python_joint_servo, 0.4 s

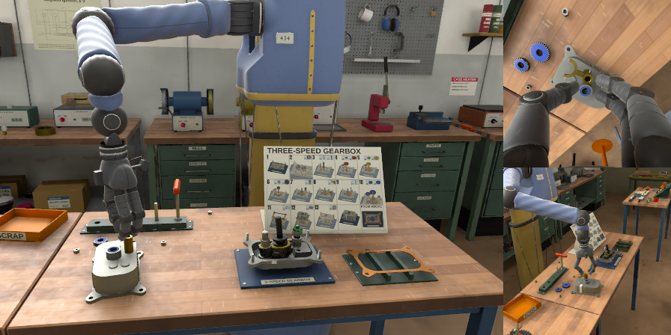R joints 80 55 -95 79 -74 -2 73, 819 -525 125, 2 4 -100, 76 65 4, 27, tips 0 -25 176, 15 24 178, -15 24 178. Torso joints 918. Base. Camera 1659 -273 552, -95 6 -31, 6 100 2
arm.servo_j([1.392, 0.955, -1.660, 1.372, -1.288, -0.037, 1.271])
arm.gripper.move(0.027)
arm.move_thumb(0.000, -0.025, 0.176)
arm.move_index(0.015, 0.024, 0.178)
arm.move_middle(-0.015, 0.024, 0.178)
torso.move(0.918)
base.move(0.000, 0.000, 0.000)

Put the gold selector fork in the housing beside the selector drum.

arm.servo_j([1.369, 0.947, -1.660, 1.359, -1.265, -0.043, 1.264])
arm.gripper.move(0.026)
arm.move_thumb(0.000, -0.025, 0.177)
arm.move_index(0.015, 0.024, 0.179)
arm.move_middle(-0.015, 0.023, 0.178)
